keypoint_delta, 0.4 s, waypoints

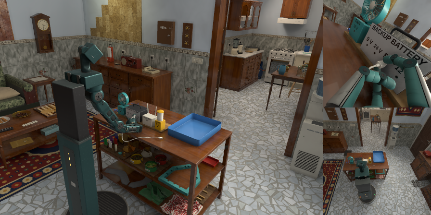R -262 989 2068, -7 3 100, 100 -3 7, 29, tips 0 30 107, 22 13 149, -11 6 152. Base. Camera 1040, 1 39 92, 100 -3 0

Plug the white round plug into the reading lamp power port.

R500494484492501501509500501i499499501m489506497 B500500500
